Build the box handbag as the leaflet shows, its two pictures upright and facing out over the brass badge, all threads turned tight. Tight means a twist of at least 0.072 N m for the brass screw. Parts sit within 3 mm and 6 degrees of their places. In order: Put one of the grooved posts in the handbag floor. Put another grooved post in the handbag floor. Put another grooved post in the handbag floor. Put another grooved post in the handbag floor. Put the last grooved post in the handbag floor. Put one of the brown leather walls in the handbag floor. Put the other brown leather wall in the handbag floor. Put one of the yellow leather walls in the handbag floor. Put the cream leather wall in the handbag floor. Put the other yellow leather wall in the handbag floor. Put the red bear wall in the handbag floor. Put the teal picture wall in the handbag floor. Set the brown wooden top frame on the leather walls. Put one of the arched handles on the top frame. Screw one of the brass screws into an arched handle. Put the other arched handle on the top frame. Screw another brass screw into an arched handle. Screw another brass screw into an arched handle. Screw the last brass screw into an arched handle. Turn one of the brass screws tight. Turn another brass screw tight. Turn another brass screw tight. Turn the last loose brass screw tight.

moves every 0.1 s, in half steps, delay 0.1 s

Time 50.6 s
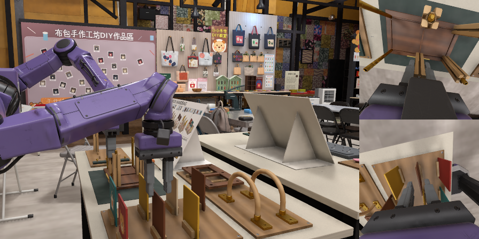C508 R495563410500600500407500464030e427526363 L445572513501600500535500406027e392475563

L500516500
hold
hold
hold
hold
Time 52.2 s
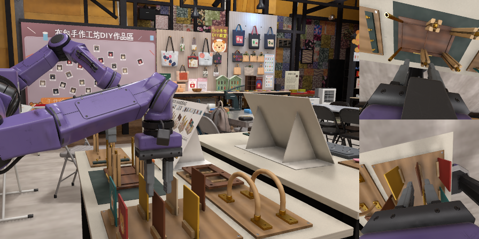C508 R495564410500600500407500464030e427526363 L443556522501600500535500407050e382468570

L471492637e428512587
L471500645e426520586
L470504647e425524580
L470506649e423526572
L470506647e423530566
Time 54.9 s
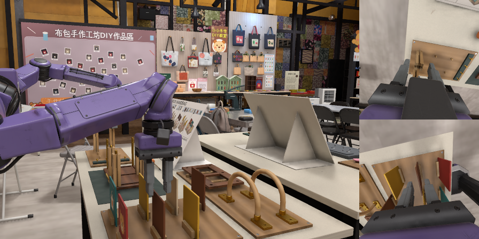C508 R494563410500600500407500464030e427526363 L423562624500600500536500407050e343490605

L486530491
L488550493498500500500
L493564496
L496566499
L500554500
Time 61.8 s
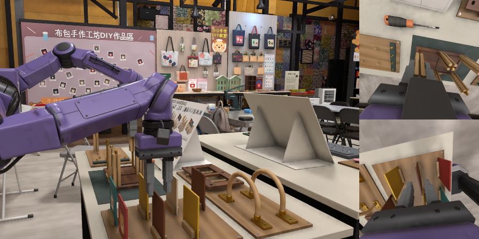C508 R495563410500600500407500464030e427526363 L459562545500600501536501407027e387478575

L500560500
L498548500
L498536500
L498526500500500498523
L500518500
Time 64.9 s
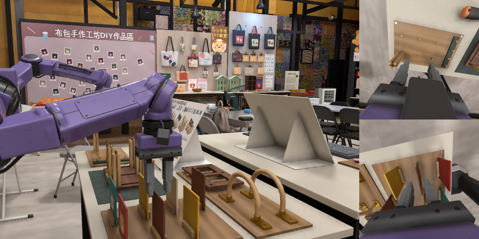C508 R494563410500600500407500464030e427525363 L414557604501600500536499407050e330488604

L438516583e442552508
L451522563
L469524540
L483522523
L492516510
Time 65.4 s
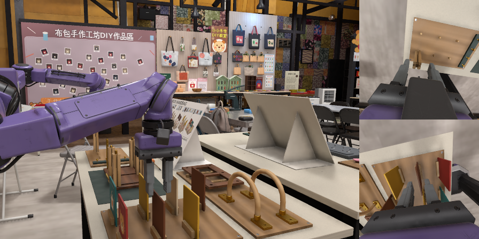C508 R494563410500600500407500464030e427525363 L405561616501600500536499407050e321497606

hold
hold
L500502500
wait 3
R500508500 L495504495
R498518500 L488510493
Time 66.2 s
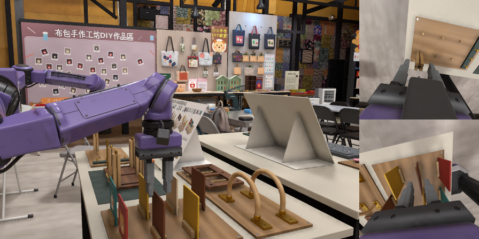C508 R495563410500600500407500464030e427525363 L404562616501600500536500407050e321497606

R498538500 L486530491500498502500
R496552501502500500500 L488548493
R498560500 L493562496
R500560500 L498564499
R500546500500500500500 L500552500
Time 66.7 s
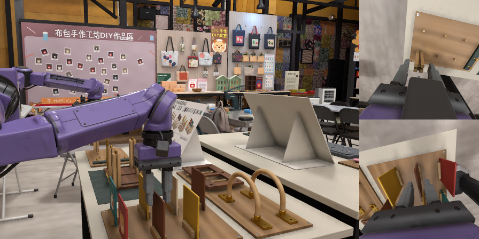C508 R494572410500600500407500464030e425529363 L402570615500600500537500407050e321500606

R500532500 L500538500
R500518500
hold
hold
R500500500500500500470 L500500500500500500460
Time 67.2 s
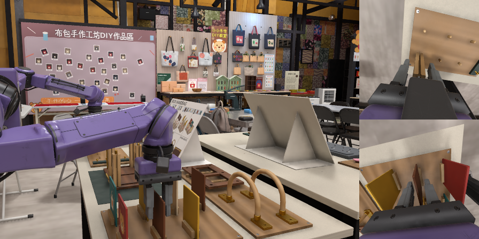C508 R494577410500600500407500464030e425530363 L402576615500600500537500407050e322500606

L500500500500500500460
L500500500500500500460
L500500500500500500490
L500500500500500500490
L500500500500500500490
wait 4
L500492500
L501480498
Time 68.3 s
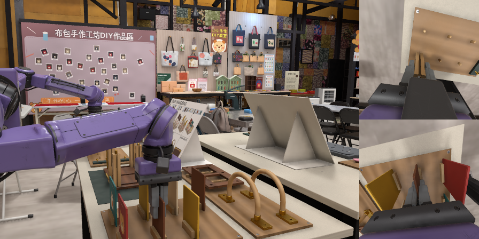C508 R494577410500600500407500464007e425530363 L402576615500600500537501407027e322500606

L505462486
L511448471
L523442441e514474497
L535444415
L545448397
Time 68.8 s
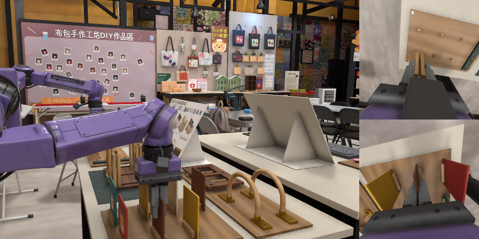C508 R494577410500600500407500464007e425530363 L405566608500600501537501407027e323496606

L549452385
L552452381498502499500
L551454379e567434480
L551452379e572436474
L551454377e575438468
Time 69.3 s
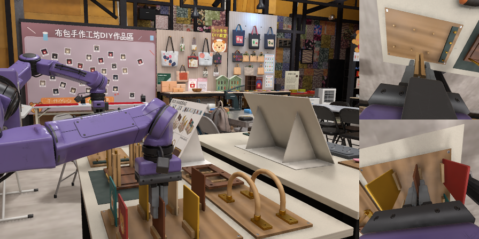C508 R494577410500600500407500464007e425530363 L415557585500600501536501407027e335482602

L553452378e577438461
L553452376e579440454
L553452376e581442450
L551452379e579446444
L552454381e576450441
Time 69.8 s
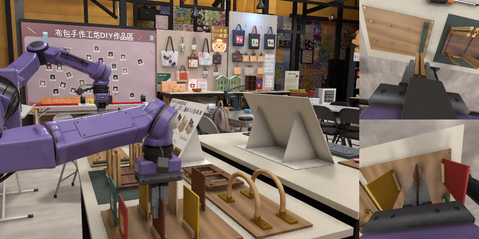C508 R494577410500600500407500464007e425530363 L425548561500600501536501407027e351470593

L549454385e571456438
L547458394e564464439
L539464406e554472444
L531476425e545482454
L525488443e535488465
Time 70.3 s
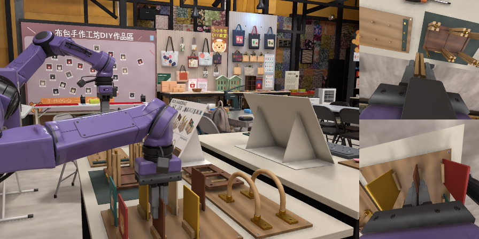C508 R494577410500600500407500464007e425530363 L434540541500600500536501407027e363463581

L516500463e526496479
L509508479
L504510491
hold
hold
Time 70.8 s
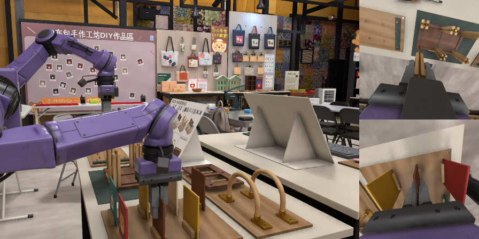C508 R494577410500600500407500464007e425530363 L436541536500600500536500407027e367462579

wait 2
L500502500
L498506500
L498512499
L498514499502500500500
L498516500
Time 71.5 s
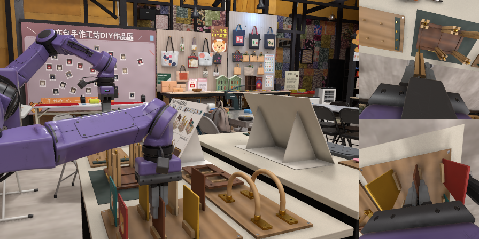C508 R494577410500600500407500464007e425530363 L436542536500600500536500407027e367463579

L500516500
L500516500
L500516500
L498514500
L498510500
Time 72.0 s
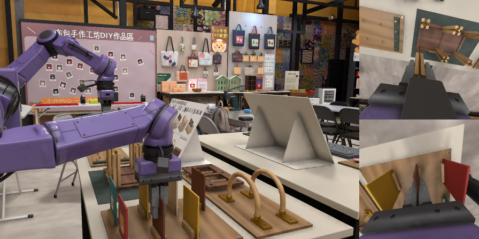C508 R494577410500600500407500464007e425530363 L436545536500600501536501407027e369463578

hold
L500502500
hold
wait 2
L500510500
L500522500
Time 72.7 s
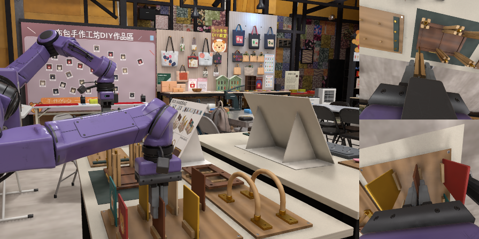C508 R494577410500600500407500464007e425530363 L436546536500600501536501407027e369463578

L500548500e516518508
L500570500e525526510
L500590500e533534510
L499598502
L498592500
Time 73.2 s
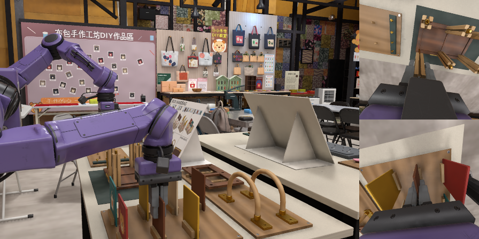C508 R494577410500600500407500464007e425530363 L436560536500600501536501407027e374468579

L498578500500500498500
L500562500
L500548500
L500536500
L500526500500500500523e511516503
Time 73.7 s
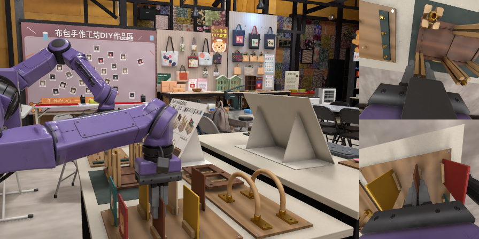C508 R494577410500600500407500464007e425530363 L436573536501600501536500407027e379472579

L500516500
hold
hold
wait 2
R500490500 L498490500
R500476500 L498478500
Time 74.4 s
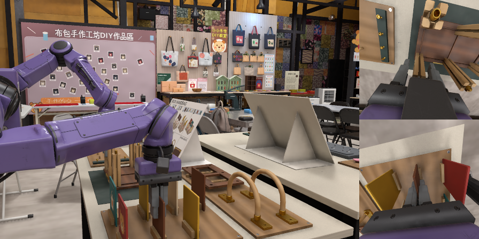C508 R494577410500600500407500464007e425530363 L436575536500600501536500407050e380474579

R499452504 L498452500
R496428509 L500432500
R494404518 L500420500
R492388527 L499422502500502500500e466474504
R493388532 L498436509500504500500e469484509
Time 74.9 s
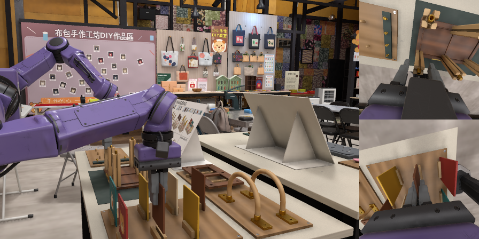C508 R494565411500600500407500464007e427524363 L436564536501600501536500407050e375468579

R492398535 L498452517500508500496
R491420539 L498470525500512500500
R488442546 L497482532500518500496
R485464565 L496488544500524500500
R480478589 L495490555500528502500
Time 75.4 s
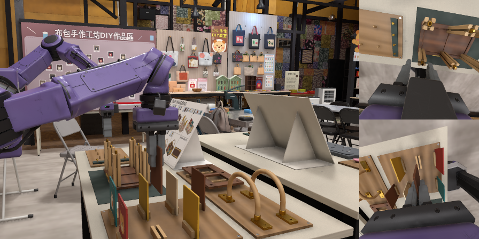C508 R492548419500600500407500464007e432514365 L435556540501600500529500404042e370468583

R476486613 L495494557500526502500
R471486628 L496498552500522502496
R469488637 L497504548500522500500e481524531
R468488639 L497506548500528500497
R466488642 L496512559500536500500
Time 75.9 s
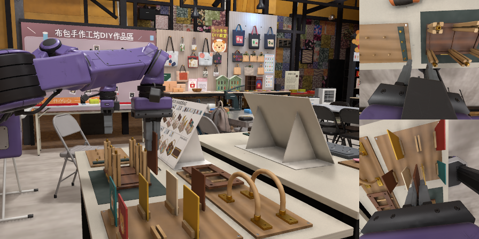C508 R487545442500600499407500464007e441496375 L435555550500600500513500401035e365472589

R467488644 L493518574500542500497
R467488644 L492522586500546500500
R467488644e540434608 L491524593500548500496e463550544
R467488644e535446613 L492524595502550500500e463550542
R466490642e532454618 L492524595502550500497e464550538
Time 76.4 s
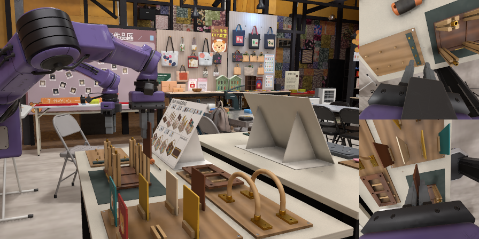C508 R481542470500600499407500464007e449480395 L433559565500600499483500401028e358481598

R468490641e525460622 L493522592502548500500e466544531
R468492639e520468625 L492522588500546502500e471542525
R470496633e514476618 L494518578500540500500
R473498620e508486609 L493516565500534500497
R479504600e505494591 L495512547502526500500
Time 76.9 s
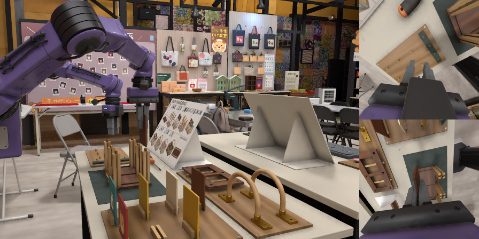C508 R475541497500600499407500464007e453473419 L432563583500600499453499412022e353489603

R483508576 L497508532502518500500
R489514550
R496516526 L499502506
R498514511 L500500502
hold
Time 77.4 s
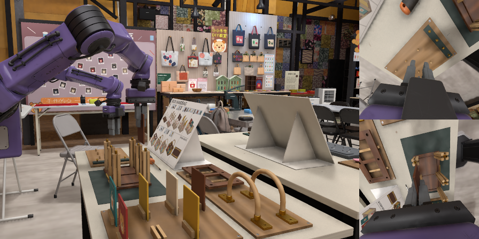C508 R472543509500600500407500464007e454473429 L432565588500600500444500417022e351491604

hold
hold
hold
R502502501
R503504503500498500500
R503506505
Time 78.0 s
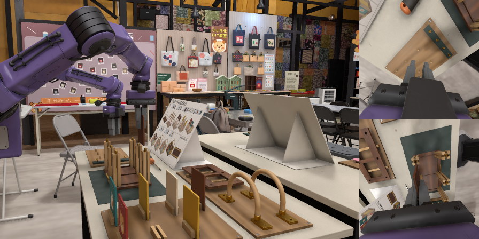C508 R472544510500600500407500464007e454474429 L432565588500600500444500417022e351491604

R503510505
R503512503
R500514502
R500514502
R498516500
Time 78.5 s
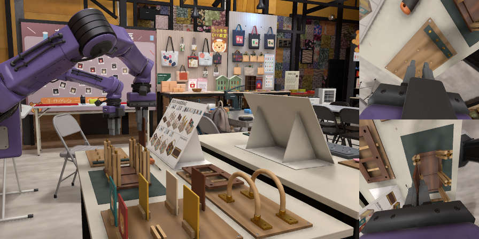C508 R473546511500600500407500464007e455475430 L432565588500600500444500417022e351491604

R500516500
R500516500
R500514500
R500514500
R500512500
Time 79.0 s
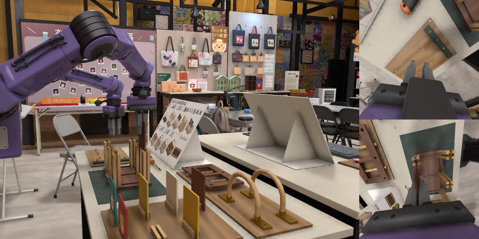C508 R473549511500600500407500463007e455476431 L432565588500600500444500417022e351491604

R500508500
hold
hold
hold
R500508500
R500518500
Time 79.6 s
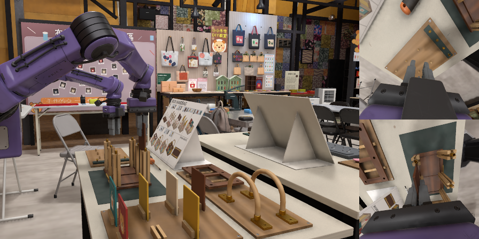C508 R473551511500600500407500463007e456476431 L432565588500600500444500417022e351491604

R500540500e511520503
R500560500e516528506
R500578498e519534510
R500584498e517536512
R500578498e515534513
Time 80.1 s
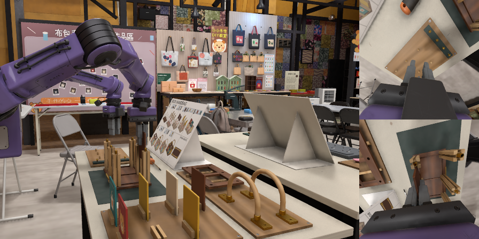C508 R473562511500600500407500464007e458481432 L432564588500600500444500417022e351490604

R500566500
R500550500
R500540500
R500532500
R500524500500500500523
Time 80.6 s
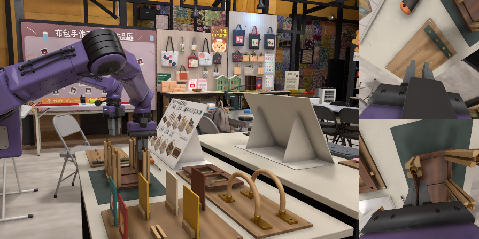C508 R473573511500600500407500463007e460485434 L432564588500600500444500417022e351491604

R500514500
hold
hold
hold
hold
hold
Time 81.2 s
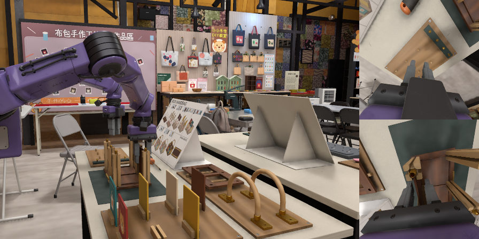C508 R473575511500600500407500463030e460486435 L432565588500600500444500417022e351491604

R500492500
R500480500
R500456500
R500434500e490474486
R501418496e487468480
R506416490e486468477
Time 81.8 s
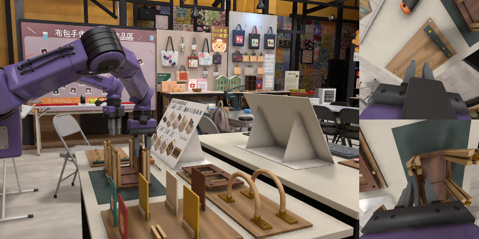C508 R473566511500600500407500463030e459483433 L432565588500600500444500417022e351491604

R523424474e488474466
R539438456e493484454
R556462435e498496441
R567482420e503508434
R577500408e504518429
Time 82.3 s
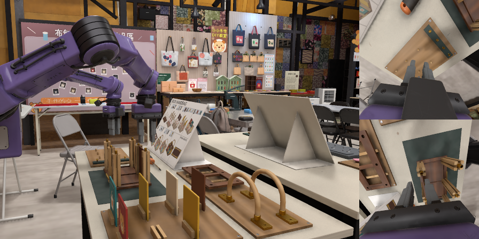C508 R481555502500600500407500463030e458480423 L432564588500600500444500417022e351491604

R583506402e503524427
R588510397e502528430
R590512396e501530434
R590512394e500532438
R590512394
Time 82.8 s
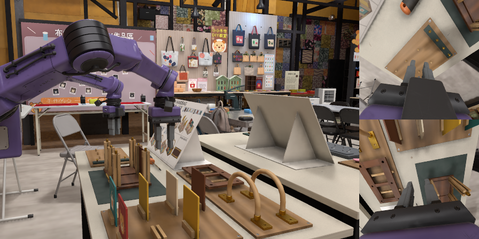C508 R498556482500600501407500463030e458485410 L432564588500600500444500417022e351491604

R590512394
R588512397
R581510402500502498500
R574510412
R559516428e502524481
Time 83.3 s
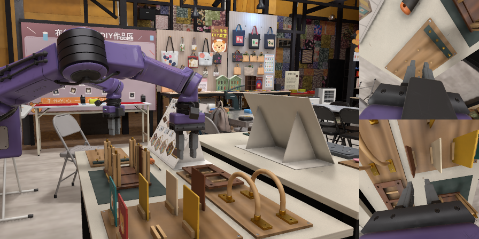C508 R514559462500600501407500464030e457490402 L432565588500600500444500417022e351491604

R545522446e503524489
R527524467
R515520484
R505514495
R502508500
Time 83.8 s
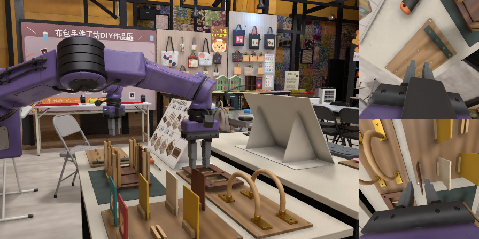C508 R520563455500600500407500464030e458493400 L432565588500600500444500417022e351491604

hold
hold
hold
R498508499
R496518499
R496538499
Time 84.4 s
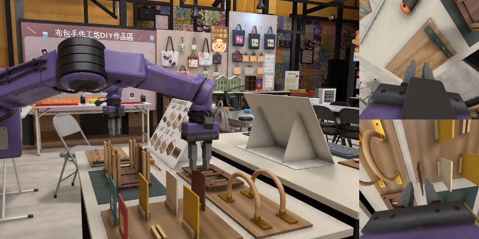C508 R520564455500600500407501464030e458494400 L432564588500600500444500417022e351491604

R496554499498502500500
R496562499
R498560499
R498548499
R500534498
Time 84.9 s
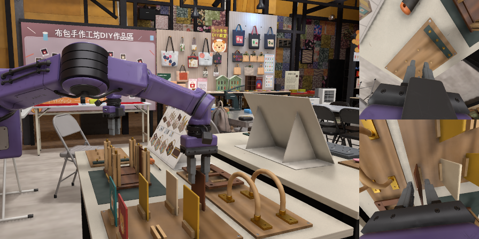C508 R520575454500600499406500465030e459497401 L432565588500600500444500417022e351491604

hold
R500508500
hold
R500500500500500500470
hold
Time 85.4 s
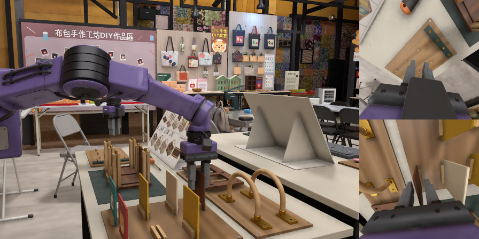C508 R520577454500600499406500465025e460498401 L432565588500600500444500417022e351491604

hold
hold
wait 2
R498488500
R497476503
R489456515e495488495
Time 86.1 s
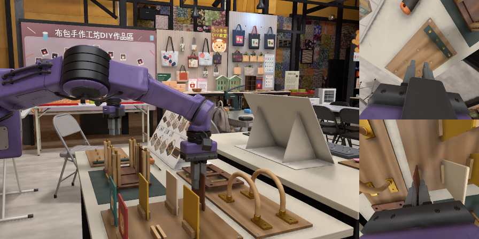C508 R520576454500600499406500465007e459497401 L432565588500600500444500417022e351491604

R478440530
R460434557
R441436580
R429440599
R421444609e500460541
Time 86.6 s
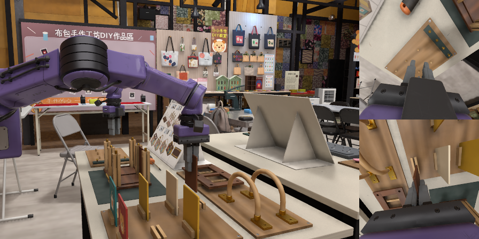C508 R512564466500600499406500465007e459491404 L432564588500600500444500417022e351491604

R420444612
R418444614502498501500
R418444612
R418444614e494458569
R416444615e491460574
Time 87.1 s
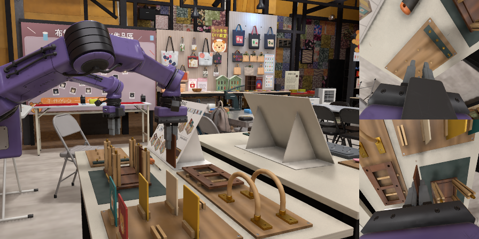C508 R496553488500600500407500464007e458482415 L432565588500600500444500417022e351491604

R416446615e489462581
R417450617e486464586
R417458617e483468591
R415466619e480476595
R415474619e476482598
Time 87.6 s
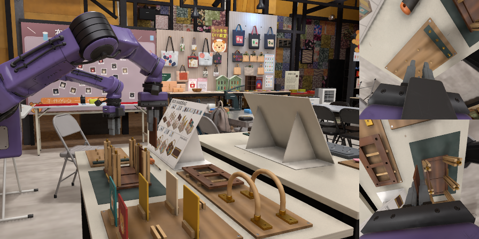C508 R480544511500600500407500464007e455475432 L432564588500600500444500417022e351491604

R418482612e474488597
R426488602e472494589
R436496585e475500576
R450504567e481504560
R468510545
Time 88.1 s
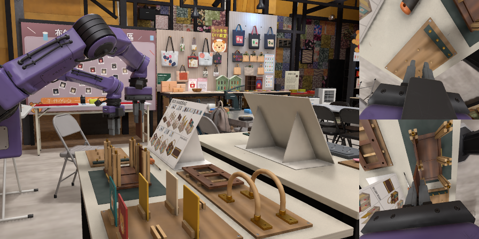C508 R466542531500600500407500464007e450474450 L432565588500600500444500417022e351491604

R483514525
R494512510
hold
R500504500
hold
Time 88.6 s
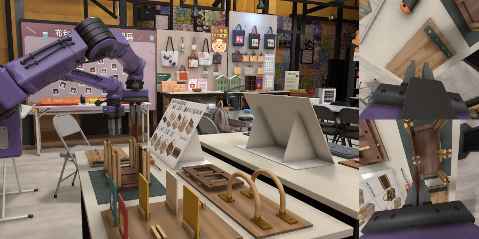C508 R464544534500600500407500464007e450475452 L432565588500600500444500417022e351491604

R500502500
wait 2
R500502498
R501504496496498499500
R501508494
R501512496
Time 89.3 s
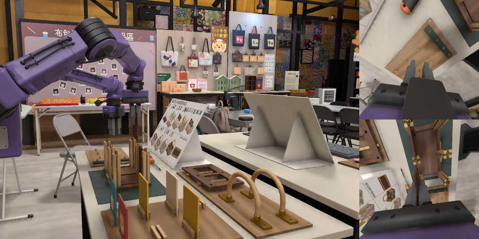C508 R464544534500600499407500464007e450475453 L432564588500600500444500417022e351491604

R499514496
R500516498
R500516498
R500516500
R500516500
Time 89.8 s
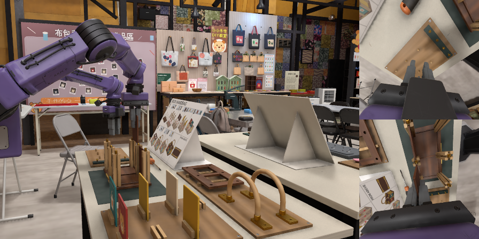C508 R464548533500600498407500463007e450476453 L432565588500600500444500417022e351491604

R500514500
R500514500
R500510500
hold
hold
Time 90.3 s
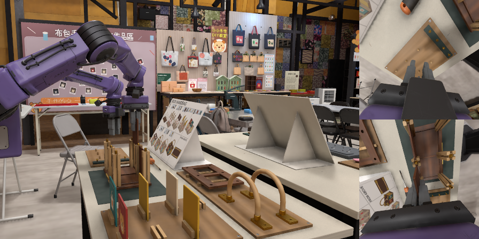C508 R464550534500600498407500463007e451477454 L432565588500600500444500417022e351491604

hold
R500502498
R500508498
R500520498
R500540500
R500560500e512528507
